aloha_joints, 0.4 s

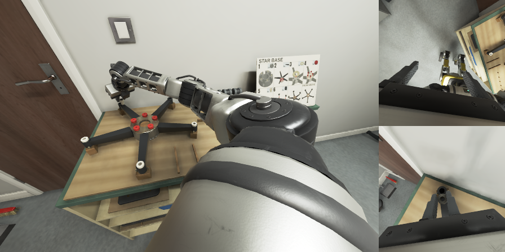R joints 68 43 -55 63 -131 63 28, 678 -398 121, 62 -14 -77, -21 -98 1, 22. L joints 169 40 -124 89 -34 116 -136, 295 235 485, 0 0 -100, 0 -100 0, 110. Torso joints 369. Base. Head -60 42. Camera 82 -73 449, 37 -64 -67, -87 -50 0
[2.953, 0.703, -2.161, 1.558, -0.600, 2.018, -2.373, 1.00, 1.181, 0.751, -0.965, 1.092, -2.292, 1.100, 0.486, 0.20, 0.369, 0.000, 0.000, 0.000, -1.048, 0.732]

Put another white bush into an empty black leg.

[2.953, 0.702, -2.161, 1.559, -0.599, 2.018, -2.372, 1.00, 1.274, 0.600, -1.081, 0.901, -2.464, 1.129, 0.439, 0.00, 0.369, 0.000, 0.000, 0.000, -1.046, 0.732]
